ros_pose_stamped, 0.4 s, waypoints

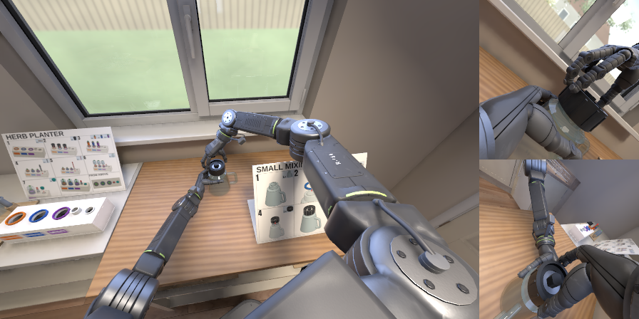R 601 -194 958, -1 0 -100, 0 100 0, 76, tips 13 -6 104, 20 81 107, 5 85 106, -8 34 56, -18 33 50. L 602 -193 894, 1 -100 -7, -100 -1 0, 81, tips 13 10 103, 18 -83 105, 4 -85 107, -10 -87 103, -23 -88 85. Base. Head -29 43. Camera 127 -42 1434, 64 -36 -68, -49 -87 0
right_pose: {position: {x: 0.6006, y: -0.1939, z: 0.9575}, orientation: {x: 0.000, y: -1.000, z: -0.001, w: 0.004}}
right_gripper: {position: 0.0764}
right_thumb: {thumb_x: 0.0126, thumb_y: -0.0060, thumb_z: 0.1043}
right_index: {index_x: 0.0200, index_y: 0.0814, index_z: 0.1067}
right_middle: {middle_x: 0.0050, middle_y: 0.0846, middle_z: 0.1056}
right_ring: {ring_x: -0.0080, ring_y: 0.0335, ring_z: 0.0556}
right_little: {little_x: -0.0178, little_y: 0.0325, little_z: 0.0497}
left_pose: {position: {x: 0.6020, y: -0.1926, z: 0.8937}, orientation: {x: 0.518, y: -0.515, z: 0.486, w: 0.480}}
left_gripper: {position: 0.0806}
left_thumb: {thumb_x: 0.0129, thumb_y: 0.0097, thumb_z: 0.1031}
left_index: {index_x: 0.0181, index_y: -0.0830, index_z: 0.1054}
left_middle: {middle_x: 0.0040, middle_y: -0.0850, middle_z: 0.1066}
left_ring: {ring_x: -0.0102, ring_y: -0.0869, ring_z: 0.1029}
left_little: {little_x: -0.0231, little_y: -0.0883, little_z: 0.0853}
base: {forward: 0.0000, left: 0.0000, turn_left: 0.000}
head: {pan: -0.513, tilt: 0.742}

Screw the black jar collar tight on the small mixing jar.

right_pose: {position: {x: 0.6013, y: -0.1943, z: 0.9535}, orientation: {x: -0.017, y: -1.000, z: 0.001, w: 0.000}}
right_gripper: {position: 0.0529}
right_thumb: {thumb_x: 0.0127, thumb_y: 0.0152, thumb_z: 0.1062}
right_index: {index_x: 0.0191, index_y: 0.0758, index_z: 0.1076}
right_middle: {middle_x: 0.0050, middle_y: 0.0747, middle_z: 0.1054}
right_ring: {ring_x: -0.0080, ring_y: 0.0335, ring_z: 0.0536}
right_little: {little_x: -0.0178, little_y: 0.0335, little_z: 0.0477}
left_pose: {position: {x: 0.6025, y: -0.1928, z: 0.8931}, orientation: {x: 0.519, y: -0.514, z: 0.485, w: 0.481}}
left_gripper: {position: 0.0660}
left_thumb: {thumb_x: 0.0111, thumb_y: -0.0253, thumb_z: 0.1041}
left_index: {index_x: 0.0168, index_y: -0.0563, index_z: 0.1063}
left_middle: {middle_x: 0.0030, middle_y: -0.0690, middle_z: 0.1066}
left_ring: {ring_x: -0.0092, ring_y: -0.0789, ring_z: 0.1049}
left_little: {little_x: -0.0231, little_y: -0.0885, little_z: 0.0859}
head: {pan: -0.510, tilt: 0.741}
